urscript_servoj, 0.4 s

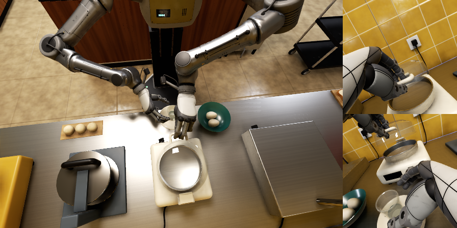R joints 35 59 -49 121 -155 36 -67, 567 -87 93, 18 81 -56, 98 -21 0, 75, tips 11 5 134, 25 96 136, 7 96 136, -11 44 71. L joints 99 32 -95 97 -156 66 -64, 726 -70 210, 52 -23 -82, -85 0 -53, 3, tips 17 -44 134, 26 -66 135, 7 -62 135, -11 -44 66. Torso joints 763. Camera 913 -144 778, -43 10 -90, 15 99 4
servoj([0.6164, 1.0371, -0.8566, 2.1039, -2.7021, 0.6335, -1.1720]) # right
rq_move(71) # right
set_thumb([0.011, 0.005, 0.134]) # right
set_index([0.025, 0.096, 0.136]) # right
set_middle([0.007, 0.096, 0.136]) # right
set_ring([-0.011, 0.044, 0.071]) # right
servoj([1.7341, 0.5512, -1.6563, 1.6939, -2.7238, 1.1460, -1.1110]) # left
rq_move(247) # left
set_thumb([0.017, -0.044, 0.134]) # left
set_index([0.026, -0.066, 0.135]) # left
set_middle([0.007, -0.062, 0.135]) # left
set_ring([-0.011, -0.044, 0.066]) # left
set_torso([0.763])

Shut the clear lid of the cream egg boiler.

servoj([0.6191, 1.3076, -0.8288, 2.1237, -2.4678, 0.4401, -1.2446]) # right
set_thumb([0.012, 0.005, 0.134]) # right
set_index([0.026, 0.096, 0.136]) # right
servoj([1.6570, 0.5081, -1.6876, 1.7151, -2.8368, 1.2033, -1.0447]) # left
rq_move(255) # left
set_thumb([0.017, -0.047, 0.133]) # left
set_index([0.026, -0.064, 0.134]) # left
set_middle([0.007, -0.060, 0.134]) # left
set_ring([-0.011, -0.045, 0.066]) # left
